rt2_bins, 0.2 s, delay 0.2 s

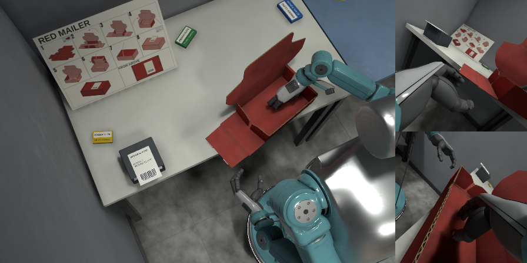R 425 -15 798, 7 2 -100, -4 100 2, 37, tips 15 20 124, 22 73 125, 4 72 125. L 237 208 774, 74 -63 -26, -65 -76 0, 50, tips 15 -14 124, 21 -79 126, 4 -79 125. Base. Camera 19 512 2122, 31 -14 -94, -42 -91 0

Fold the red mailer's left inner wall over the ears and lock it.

0 128 128 128 128 128 128 165 128 128 128 128 128 128 128 128 128 144 132 125 128 128 129 122 128 128 128 128 128 128 128 128 128 128 128 128
